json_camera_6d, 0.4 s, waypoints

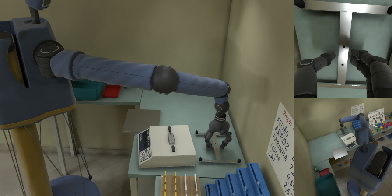R 400 271 1589, 2 87 49, -100 -2 7, 43, tips 0 -33 177, 15 32 179, -15 32 178. Base. Camera 1048, -1 -87 -49
{"arm": {"position": [0.400, 0.271, 1.589], "rotation": [-0.070, 0.490, -0.869, -0.997, -0.022, 0.069], "gripper": 0.043, "thumb": [0.000, -0.033, 0.177], "index": [0.015, 0.032, 0.179], "middle": [-0.015, 0.032, 0.178]}, "base": [0.000, 0.000, 0.000]}

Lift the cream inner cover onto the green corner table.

{"arm": {"position": [0.399, 0.234, 1.568], "rotation": [-0.071, 0.490, -0.869, -0.997, -0.022, 0.069], "gripper": 0.043, "thumb": [0.000, -0.033, 0.177], "index": [0.015, 0.032, 0.178], "middle": [-0.015, 0.032, 0.178]}, "base": [0.000, 0.000, 0.000]}
